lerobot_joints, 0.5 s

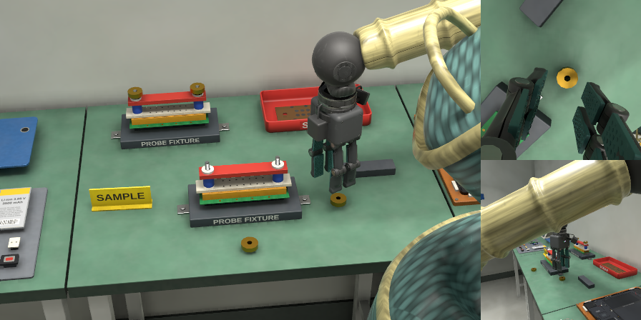R joints 132 53 51 126 -72 -74 -24, 586 -230 74, 0 0 -100, -100 7 0, 42. Torso joints 479. Camera -243 524 963, 66 -44 -61, -57 -82 -3
{"j1.pos": 131.6, "j2.pos": 53.1, "j3.pos": 50.7, "j4.pos": 125.7, "j5.pos": -72.3, "j6.pos": -73.6, "j7.pos": -24.4, "grip.pos": 37, "t1.pos": 478.6}

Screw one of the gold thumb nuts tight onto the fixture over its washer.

{"j1.pos": 129.9, "j2.pos": 54.5, "j3.pos": 49.3, "j4.pos": 127.0, "j5.pos": -75.4, "j6.pos": -72.1, "j7.pos": -27.5, "grip.pos": 37, "t1.pos": 478.9}
